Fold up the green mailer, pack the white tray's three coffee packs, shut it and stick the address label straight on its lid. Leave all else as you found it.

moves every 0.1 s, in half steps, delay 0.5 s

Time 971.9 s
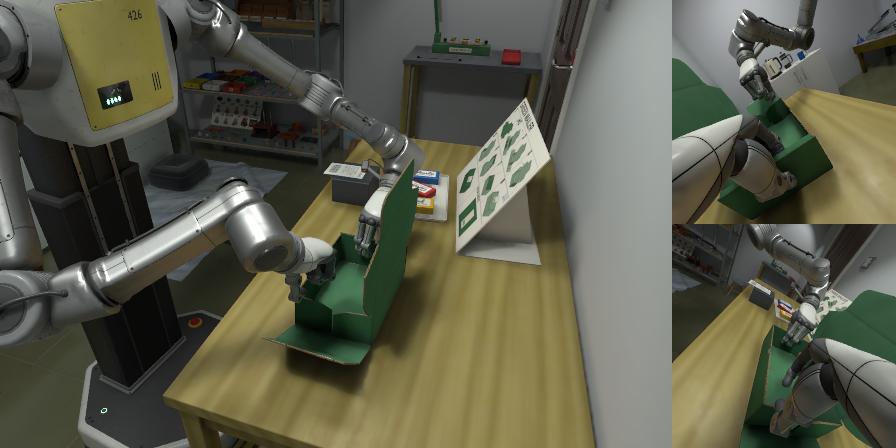C532 R484629414505600507566491575010t517532622i518569623m507547577r489545567e386607371 L514647459484597482540523589004t516463635i524442633m506443632r489454557e488590560

Lt505460480
R503504500499500501500 Lt505460480
Lt505460480
R503504500 Lt505460480
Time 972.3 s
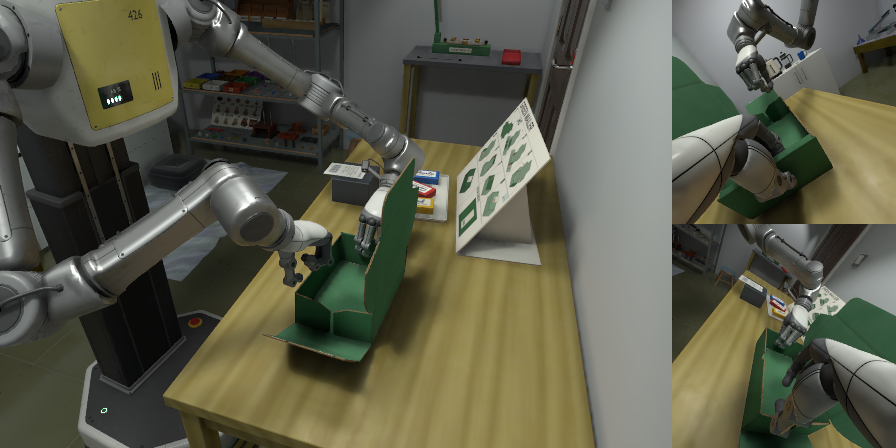C532 R483628414505600506568492573009t517533622i518569624m507547580r489544571e386607371 L514647459484597483539523589004t516463635i524442633m506443632r489454557e488590560

Lt505460480
Lt505460480
Ri500500501 Lt505460480
Rt499495504i500506505m499501507 Lt505460480
Rt496482511i499521512m498506526 Lt505460480
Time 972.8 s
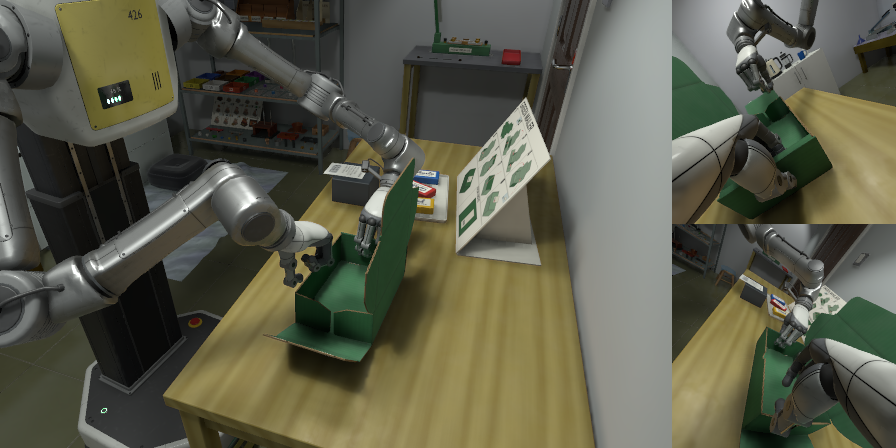C532 R484628414505600506568493573009t517533622i518569624m507547580r489544571e387607371 L514647459484597483539523589004t516463635i524442633m506443632r489454557e488590560

Rt494467511i502534510m498531547 Lt505460480
Rt494464505i505530504m501554544 Lt505460480
Ri503516500m504553526 Lt505460480
Ri505508499m501532505 Lt505460480
Rm500517500 Lt505460480
Lt505460480
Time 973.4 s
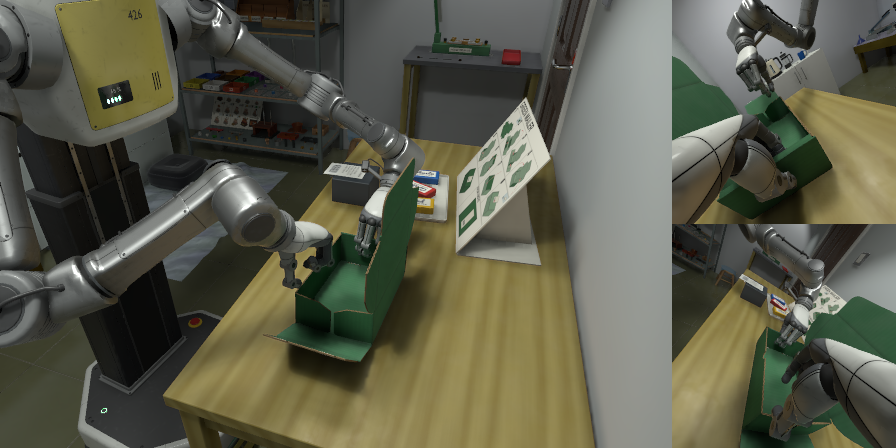C532 R484628414505600506568493573044t513514633i520595636m505552610r489544571e387607371 L514647459483597483539523589004t516463635i524442633m506443632r489454557e488590560

R503500503t500503501i500498501m499496501 Lt505460480
R502498521503506497500t501507500i500495500m500489500 Lt505460480
R502494541507514493500t501509500i500492500m500488500 Lt505460480
R502492552510518490500t502510500i500491500m500490500 Lt505460480
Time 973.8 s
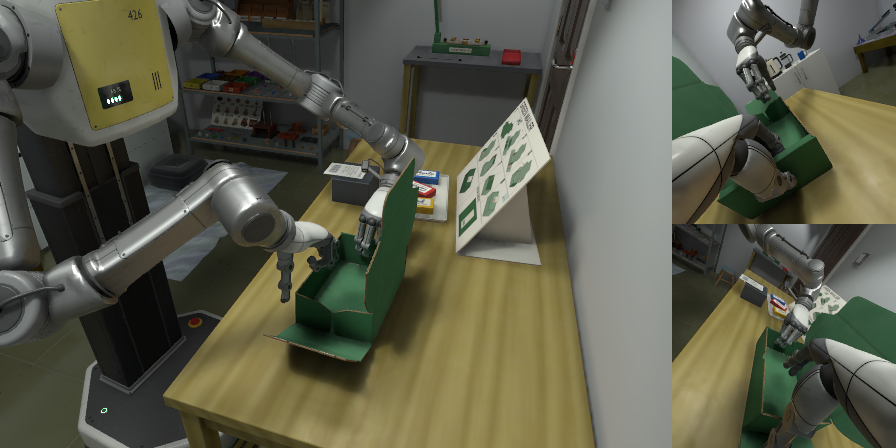C532 R484628414505600506568493573104t509491633i525612635m507608635r489544571e387607371 L514647459484597483539523589004t516463635i524442633m506443632r489454557e488590560

R502492555510518490500t502509500i500490500m500490500 Lt505460480
R502492555508518491500t502510500i500490500m500489500 Lt505460480
R502492552508518491500t502510500i500490500m500489500 Lt505460480
R502494552508516491500t502511500i500490500m500495500 Lt505460480
